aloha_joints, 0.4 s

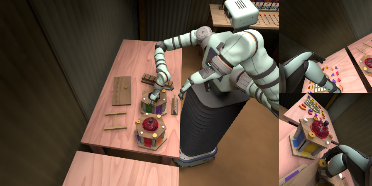R joints 60 37 -72 108 58 -77 80, 438 -18 1022, -1 0 -100, 87 49 -1, 20, tips 14 24 104, 20 56 105, 5 56 105. L joints 119 86 -68 86 141 -123 72, 421 343 1529, 0 0 -100, -100 0 0, 81, tips 13 10 103, 18 -89 104, 3 -90 105. Torso joints 409. Base. Camera 684 683 1987, -13 -64 -76, -97 24 -3
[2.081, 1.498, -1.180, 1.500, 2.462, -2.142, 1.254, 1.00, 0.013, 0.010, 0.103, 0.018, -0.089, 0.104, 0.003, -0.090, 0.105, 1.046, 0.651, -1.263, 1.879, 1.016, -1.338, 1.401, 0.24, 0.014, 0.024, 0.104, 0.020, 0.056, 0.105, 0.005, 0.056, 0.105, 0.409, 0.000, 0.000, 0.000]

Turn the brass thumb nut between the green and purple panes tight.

[2.080, 1.495, -1.181, 1.498, 2.460, -2.141, 1.254, 1.00, 0.013, 0.010, 0.103, 0.018, -0.089, 0.104, 0.003, -0.090, 0.105, 1.001, 0.365, -1.178, 1.746, 1.236, -2.266, 2.547, 0.06, 0.014, 0.031, 0.102, 0.019, 0.052, 0.104, 0.005, 0.051, 0.103, 0.409, 0.000, 0.000, 0.000]
